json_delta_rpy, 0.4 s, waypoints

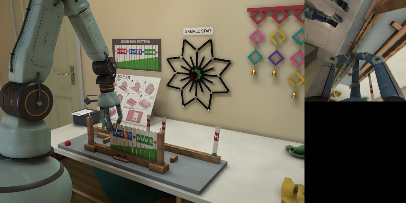R 316 23 148, 1 -7 -100, 99 14 0, 7, tips 0 -12 147, 9 7 145, -9 7 145. Base. Camera -364 -849 522, 71 66 -24, 68 -73 -2

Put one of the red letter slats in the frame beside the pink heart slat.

{"arm": {"position": {"x": 0.6, "y": 0.5, "z": 4.9}, "grip": 0.13, "thumb": {"thumb_x": 0.0, "thumb_y": -5.0, "thumb_z": 0.0}, "index": {"index_x": 5.0, "index_y": 2.2, "index_z": 1.3}, "middle": {"middle_x": -6.7, "middle_y": 2.3, "middle_z": 1.2}}, "base": {"forward": -0.2, "left": -0.2, "turn_left": 0.0}}
